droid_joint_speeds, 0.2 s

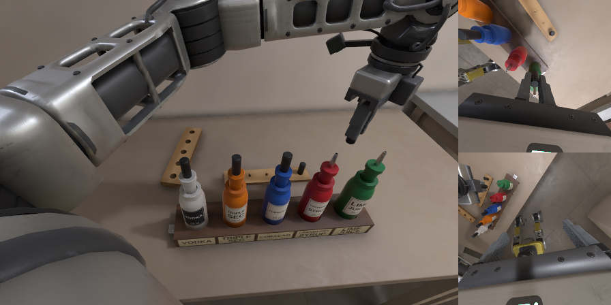R joints 158 27 -125 83 -34 103 -137, 371 -159 1302, 0 0 -100, 0 -100 0, 110. L joints 95 15 -84 74 -87 99 -45, 502 46 1043, 0 0 -100, 97 -25 0, 16. Torso joints 426. Base. Head 36 45. Camera 106 48 1302, 57 42 -71, 59 -81 0

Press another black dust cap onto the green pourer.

[-0.01, -0.01, 0.00, -0.01, 0.00, 0.00, 0.00, 0.00, 0.23, -0.60, 0.09, -0.60, 0.11, 0.18, 0.04, 1.00, 0.000, 0.000, 0.000, 0.00, 0.00, 0.00]
